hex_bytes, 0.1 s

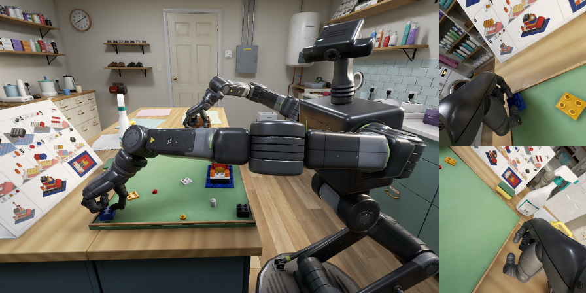R -106 280 935, -4 100 -1, -98 -4 -22, 12, tips 18 28 106, 17 66 107, 6 43 74, -10 40 66, -21 39 60. L -290 361 467, -4 100 -1, 97 4 23, 7, tips 17 -31 106, 18 -62 108, 7 -44 64, -10 -41 58, -21 -41 52. Base. Camera 392, 0 35 94, 100 -1 0

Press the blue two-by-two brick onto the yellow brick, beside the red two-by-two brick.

8017FA7FC800800800DE18008008008008008008008008008008008008008008008528997807F27F1826FFF8018007F4800800800800800800800800800800800800800800800
